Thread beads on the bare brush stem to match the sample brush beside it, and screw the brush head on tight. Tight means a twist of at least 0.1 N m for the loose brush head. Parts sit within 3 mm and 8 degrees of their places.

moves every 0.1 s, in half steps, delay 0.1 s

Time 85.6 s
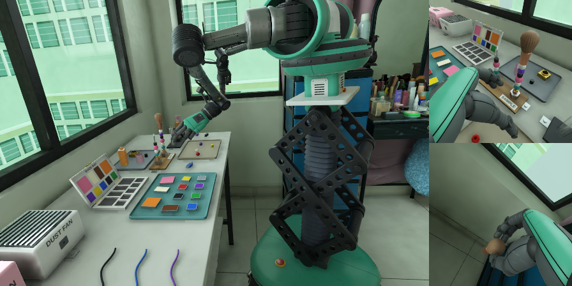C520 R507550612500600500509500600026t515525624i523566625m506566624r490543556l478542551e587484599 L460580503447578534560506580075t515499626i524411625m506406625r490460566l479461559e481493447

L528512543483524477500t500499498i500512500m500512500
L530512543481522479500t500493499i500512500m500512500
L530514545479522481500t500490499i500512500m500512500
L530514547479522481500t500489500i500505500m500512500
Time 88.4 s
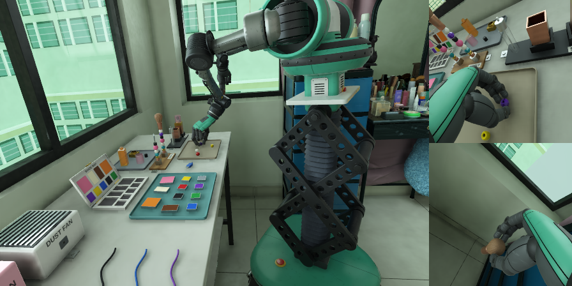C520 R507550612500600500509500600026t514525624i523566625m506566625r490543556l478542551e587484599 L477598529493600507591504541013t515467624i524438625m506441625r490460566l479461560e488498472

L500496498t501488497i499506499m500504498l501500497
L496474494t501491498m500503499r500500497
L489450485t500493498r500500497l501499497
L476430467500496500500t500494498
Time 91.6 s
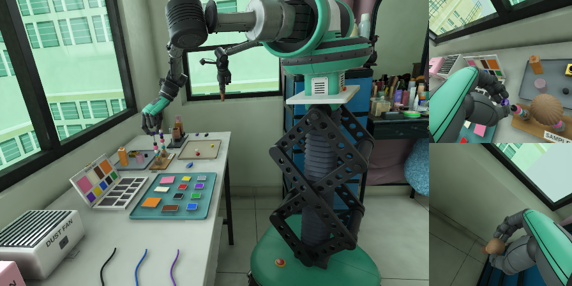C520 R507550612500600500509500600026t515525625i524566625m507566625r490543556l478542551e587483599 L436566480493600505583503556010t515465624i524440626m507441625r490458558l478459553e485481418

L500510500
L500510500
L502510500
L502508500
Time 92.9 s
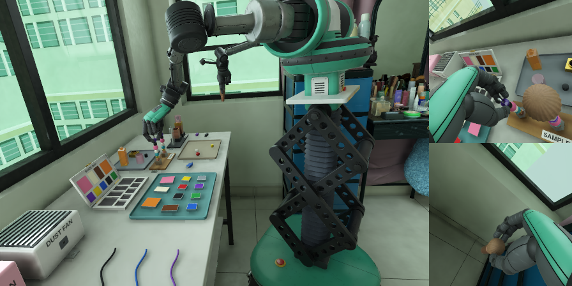C520 R507550612500600500509500600026t515525625i524566625m507566625r490543556l478542551e587483599 L436573480493600505583503556012t515467625i524439626m507441625r490458558l478459553e484483421

Lt500502500i500497500m500497500
Lt500506500i500494500m500494500r500500501l500500501
Lm500494500r500502503l500500502
Li500497500m500496500r500502504
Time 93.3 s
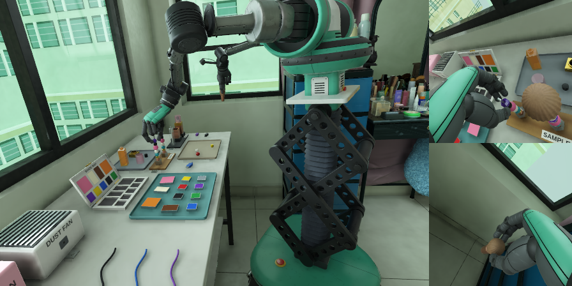C520 R507550612500600500509500600026t515525625i524566625m507566625r490543556l478542551e587483599 L436573480493600505583503556020t515470625i524434626m507436625r490458559l478459554e484484421

Lr500502504
L504498498t500499500i499502500m500501500r500501503l500500502
L521490489r500500502
L543484484r500500502
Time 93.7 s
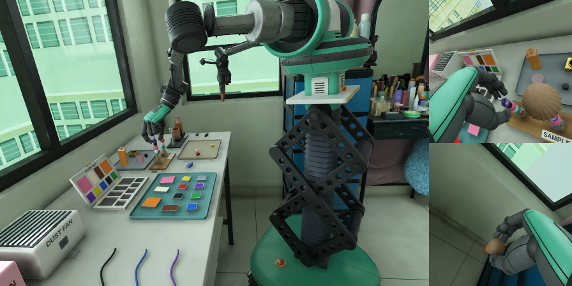C520 R507550612500600500509500600026t515525625i524566625m507566625r490543556l478542551e587483598 L437573480493600505583503556024t515472625i524433626m507434625r490460564l478459556e484484421

L570496495l500500502
L591514516r500500502
L600528541
L597532561500500500500l501501501
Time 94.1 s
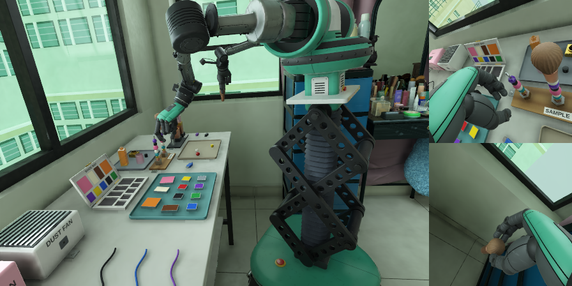C520 R507550612500600500509500600026t515525625i524566625m507566625r490543556l478542551e587483598 L452573480492600505583503556022t515472625i523435626m507434625r490460566l478460558e485484417

L587536574
L574540582
L560548589
L546554590e499540610
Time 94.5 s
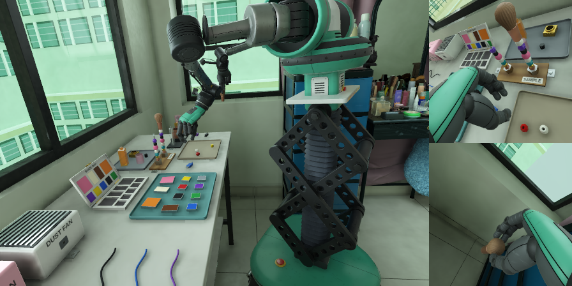C520 R507550612500600500509500600026t515525625i524566625m507566625r490543556l478542551e587483599 L469581495492600505583504556022t515472625i523435626m507434625r490460566l479460559e482489433

L530558574
L518554551
L507530524
L504512506
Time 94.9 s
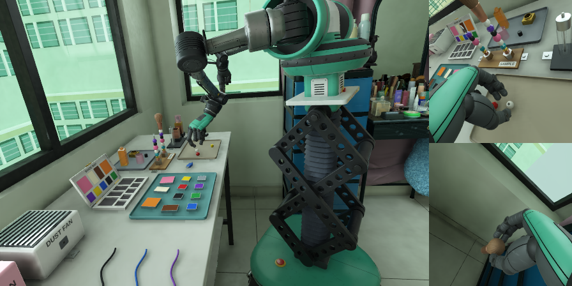C520 R507550612500600500509500600026t515525625i524566625m507566625r490543556l478542551e587484599 L475592509492600505583504556022t515472625i523435626m507434625r490460566l479460559e483498452

hold
hold
L496508496
L494516494
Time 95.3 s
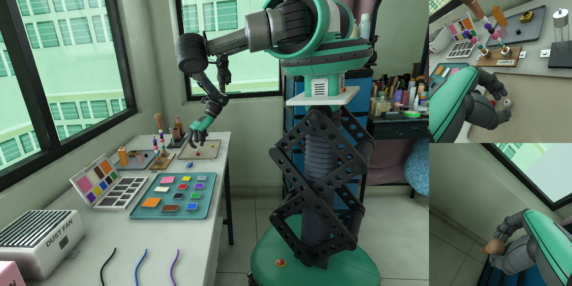C520 R507550612500600500509500600026t515525625i524566625m507566625r490543556l478542551e587484599 L475593509492600505583503556022t515472625i523435626m507434625r490460566l479460559e483499453

Rt502511497 L494520492
L496518494t500496500i500504500m500503500
L498514496t500494500i500506500m500505500
L500510498t500494500i500506500m500505500
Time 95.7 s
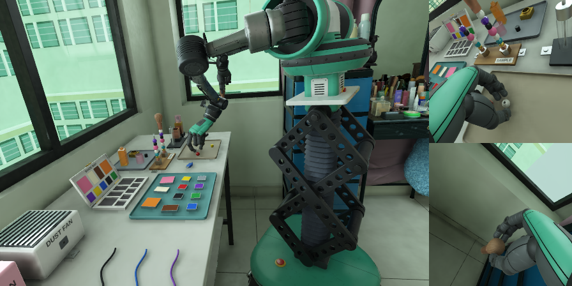C520 R507550612500600500509500600026t516525624i524566625m507566625r490543556l478542551e587484599 L474597508492600505583503556019t515470625i523436626m507436625r490460566l479460559e483500453

Lt500494500i500507500m500505500
L500502500t500495500i500507500m500505500
L500502500t500500499i500501499m500505500
Lm500503500
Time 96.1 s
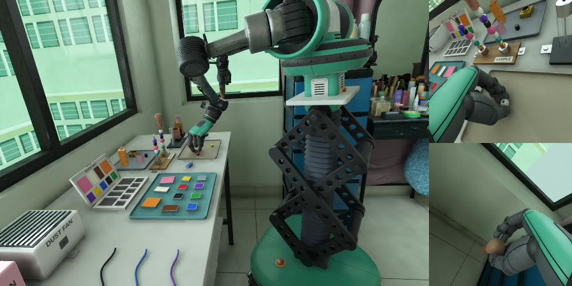C520 R507550612500600500509500600026t516525624i524566625m507566625r490543556l478542551e587484599 L474598508492600505583503556009t515466625i524442627m507442626r490460566l479460559e483501453

Lt501492498i499506498m500502499r500500499
Lt501487497i499508498m499503498r500500497l500500498
L502498500t501485496i499509498m499504498
L496478498t502488497r500500497l501500497
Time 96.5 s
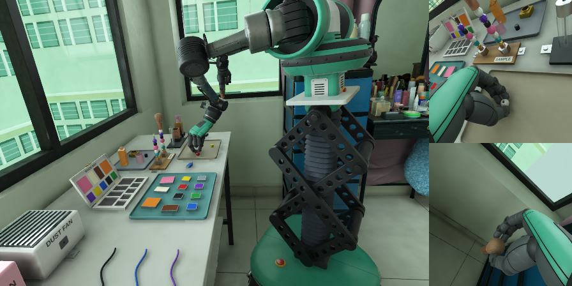C520 R507550612500600500509500600026t516525624i524566625m507566625r490543556l478542551e587484599 L474598508492600505583503556007t514465625i524442626m506443625r490460565l479460558e483501453

L486454495t502490497i498508498m500502499r500500497
L465436488t503492498r500500497l501499498
Rt500511498 L445430479r500500497l500500498
L434430467r500500497l500500498
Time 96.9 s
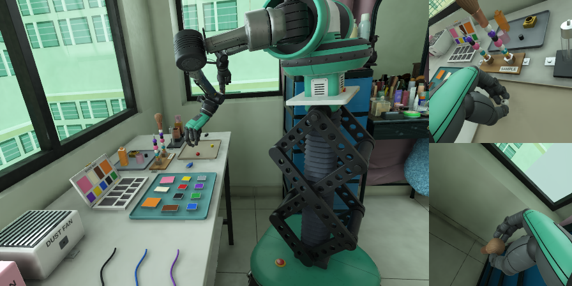C520 R507550612500600500509500600026t516525624i524566625m507566625r490543556l478542551e587484599 L469588506492600505583503556006t513464624i524442627m506443625r490460561l479460555e482496449

L430432457t503492498m500501499r500499498l500500498
L434436447
L441436441l500499499
L443438437t504492498r499498499
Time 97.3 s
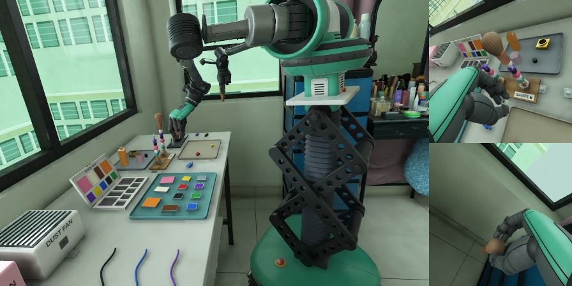C520 R507550612500600500509500600026t515525624i524566625m507566625r490543556l478542551e587484599 L455575497492600506583503556007t513464625i524442627m506443625r490460559l479460553e481488436

L441442437t504494499i499506498m500501500r499499500
L437450443l500500501
L438460449r500500501
L450478462t502494498r500500501l501501502
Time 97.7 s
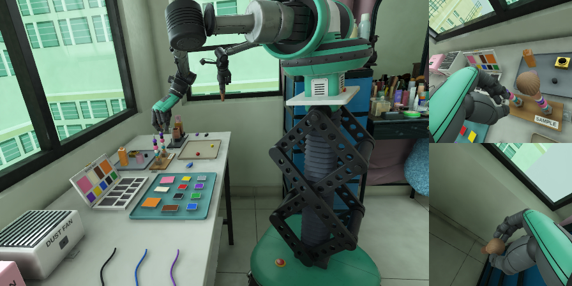C520 R507550612500600500509500600026t515525624i524566625m507566625r490543556l478542551e587484599 L443564485492600506583503556007t515465625i525442627m506443625r490459559l478459553e484482421

L463494472
L481502487
hold
hold
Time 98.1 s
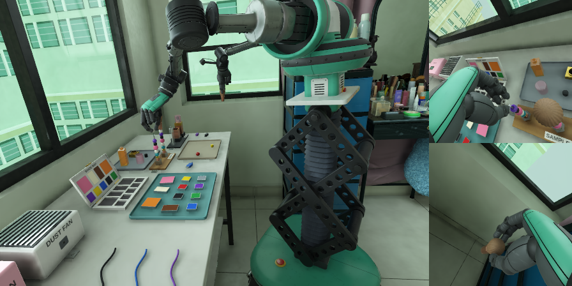C520 R507550612500600500509500600026t515525624i524566625m507566625r490543556l478542551e587484599 L436562480492600506583503556007t514465625i525443627m506443625r490459560l479460555e485482417

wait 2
L500502500
L500504500
L500506500
L500506500
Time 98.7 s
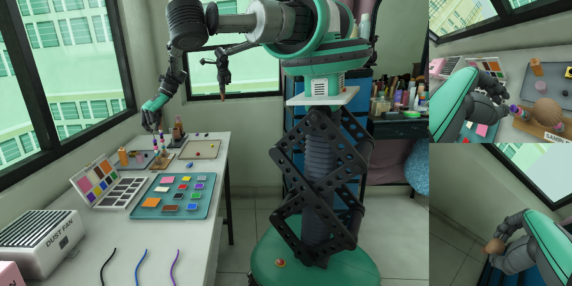C520 R507550612500600500509500600026t515525624i524566625m507566625r490543556l478542551e587484599 L436563480492600506583503556007t514465625i525443627m506443625r490459560l479460555e485482417

L500508500e498496506
L500510500
L500510500
L502510500
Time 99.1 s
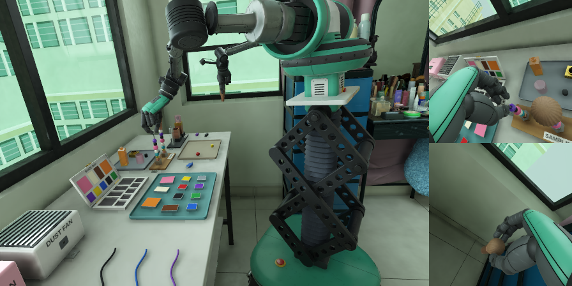C520 R507550612500600500509500600026t515525624i524566625m507566625r490543556l478542551e587484599 L436564480492600506583503556007t514465625i525443627m506443625r490459560l479460555e485482418

L502512500
L500512500
L500512500
L500510500
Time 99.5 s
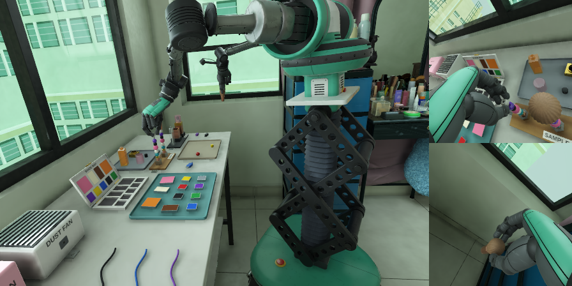C520 R507550612500600500509500600026t515525624i524566625m507566625r490543556l478542551e587484599 L436567480492600506583503556007t514465625i525443627m506443625r490459560l479460555e485483419

hold
hold
hold
L500502500t502497499i499503499m501500500
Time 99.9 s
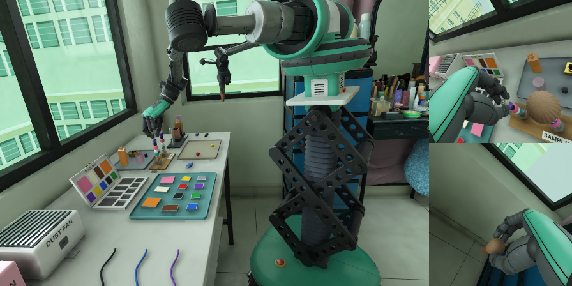C520 R507550612500600500509500600026t515525624i524566625m507566625r490543556l478542551e587484599 L436568480492600506583503556007t514465625i525443627m506443625r490459560l479460555e484483419

L500504500t500501500i500501500m500501500
Li500499500m500499500
Lt500501500i500498500m499498500
Lt500502500i500497500m500497500
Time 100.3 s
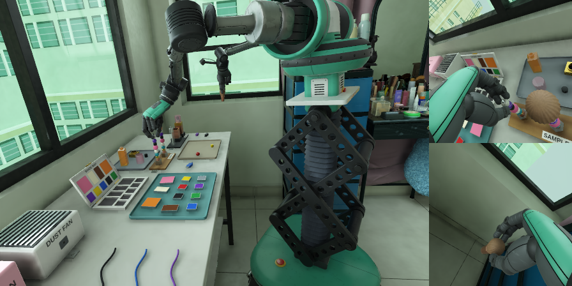C520 R507550612500600500509500600026t515525624i524566625m507566625r490543556l478542551e587484599 L436569480492600506583503556009t514466625i525441627m506443625r490459560l479460555e484483419

Lt500503500i500497500m500496500
Lt500507500i499491499m500491500r500500502l500500502
Lt501506500i499493499m500493500r500501504
Li499495499r500501505
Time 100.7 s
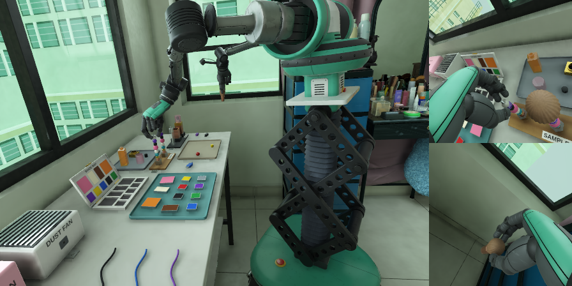C520 R507550612500600500509500600026t515525624i524566625m507566625r490543556l478542551e587484599 L436569480492600506583503556020t514471625i524435626m506436625r490459561l479460556e484483419

Lr500501503l500500502
R492494494500492500500 L504488492r500500502
R477488481500478500500 L513466481498502498500i500501500l500500502
R465482470500466500500 L513434479498506496500
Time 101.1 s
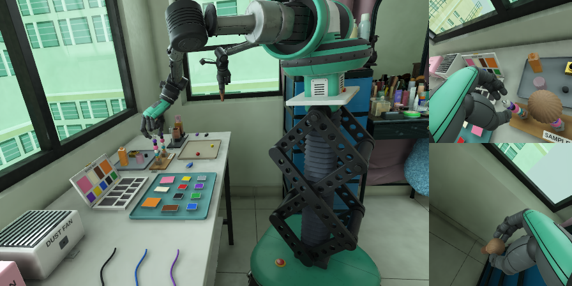C520 R506550611500600500505500600026t515525624i524566625m507566625r490543556l478542551e587484599 L437568479492600505583503556026t515474625i524432626m506433625r490460565l478460558e485483419

R462478464500462500500 L504408490496512496500t500499500
R462478466500460500500 L494392500494514494500l501501501
R462480466500460500500 L490386506494514492500
R462482466500460500500e494486496 L490390508494514494500e511466488
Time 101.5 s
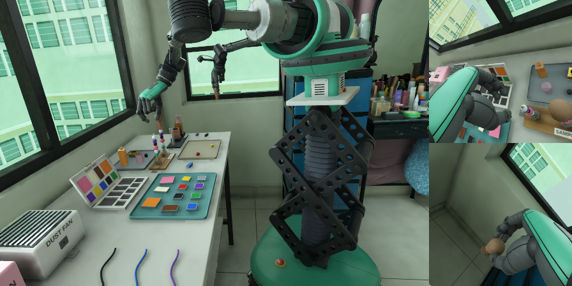C520 R498545604500600500478500598026t515525624i524566625m507566625r490543556l478542551e585483598 L437549477496600503587502549025t515473625i524433626m506433625r490460566l479461559e488479411

R462482464500460500500e494486496 L492400508494512494500
R464480464500462500500e494488496 L494428506496510496500
R466482462498462500500e492492496 L498466502
R466480460498460500500
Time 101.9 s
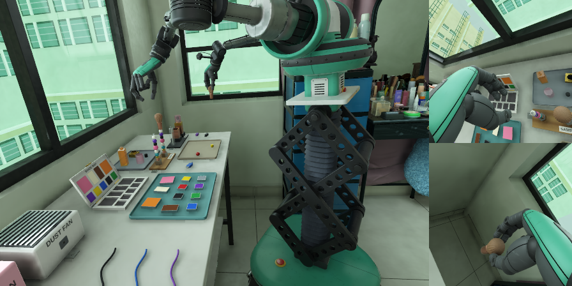C520 R490542597500600500453500588026t515525624i524566625m507566625r490543556l478542551e584480597 L436531479500600500591500542024t515473625i524433626m506433625r490460566l479461560e489473409

R466482460500460500500
R468482458500462500500
R470484457500462500500
R474484455498460500500
